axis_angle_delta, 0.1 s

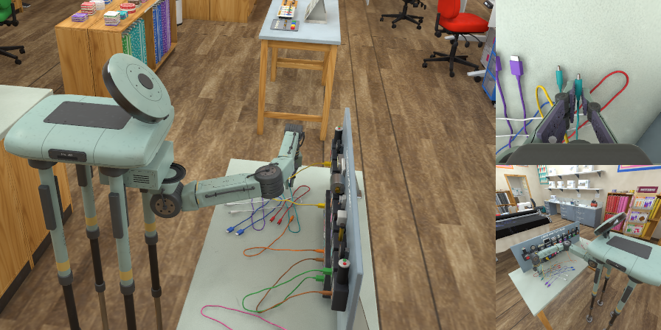R 637 419 43, 0 0 -100, 96 27 0, 10. Base. Camera 672 -1475 1259, -10 85 -52, 99 13 3

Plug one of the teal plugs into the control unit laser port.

position: -0.4 -0.3 6.3; rotation: 0.16 0.00 -0.99 3.0; gripper: 0.0
base: 0.0 0.0 0.0
